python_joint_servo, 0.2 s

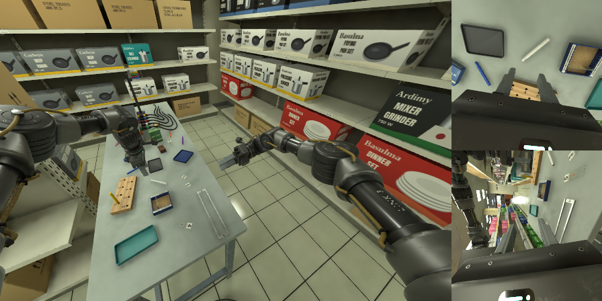R joints 81 9 -101 44 -35 73 -67, 601 23 1026, -41 87 -26, 40 -9 -91, 46. L joints 101 32 -125 65 -65 18 57, 641 397 955, 5 1 -100, -92 -39 -5, 46. Torso joints 778. Base. Camera 136 1 1486, 78 1 -63, 1 -100 0
right.servo_j([1.415, 0.164, -1.760, 0.774, -0.612, 1.276, -1.173])
right.gripper.move(0.046)
left.servo_j([1.762, 0.563, -2.184, 1.127, -1.130, 0.320, 1.003])
left.gripper.move(0.046)
torso.move(0.778)
base.move(0.000, 0.000, 0.000)

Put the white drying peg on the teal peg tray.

right.servo_j([1.416, 0.165, -1.759, 0.776, -0.613, 1.275, -1.173])
left.servo_j([1.723, 0.515, -2.187, 1.096, -1.118, 0.333, 0.757])
left.gripper.move(0.040)
torso.move(0.777)
